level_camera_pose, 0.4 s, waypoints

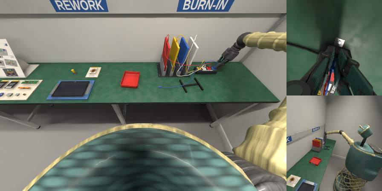R 673 542 719, -19 98 2, 1 3 -100, 12. Base. Camera 609, 0 81 58, 100 0 0
R668635430481598502501503400012 B500500500

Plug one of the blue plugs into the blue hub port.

R669640430482598502500502400000
